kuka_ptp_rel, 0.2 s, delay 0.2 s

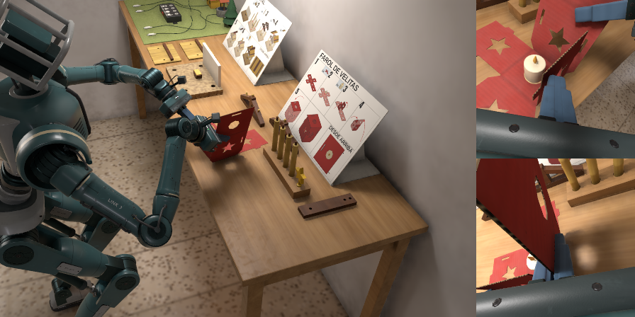R joints 47 37 -37 119 -147 78 54, 559 -146 124, 80 25 -55, 10 -96 -28, 1. L joints 65 32 -63 113 -124 57 23, 502 -25 111, 48 -66 -58, -80 -60 1, 0. Torso joints 267. Base. Camera 96 -1240 1025, 33 70 -64, 91 -40 3

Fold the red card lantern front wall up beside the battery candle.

R: PTP_REL {A1 1.13, A2 -0.81, A3 -1.31, A4 0.08, A5 -1.24, A6 1.70, A7 -0.18}
R: GRIP(0.0)
L: PTP_REL {A1 -0.03, A2 -0.01, A3 0.01, A4 0.07, A5 -0.06, A6 0.03, A7 0.07}
